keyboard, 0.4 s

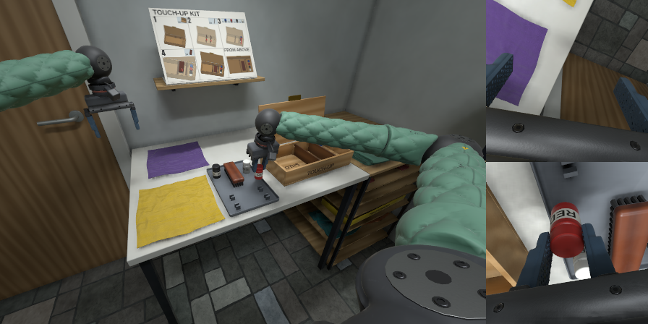R 64 441 646, -9 98 18, -90 0 -44, 33. L -433 274 634, 0 100 0, -82 0 -57, 110. Base. Head -35 32. Camera 521, 0 54 84, 100 0 0

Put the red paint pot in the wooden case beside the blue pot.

R> d14 r67 w13 x6
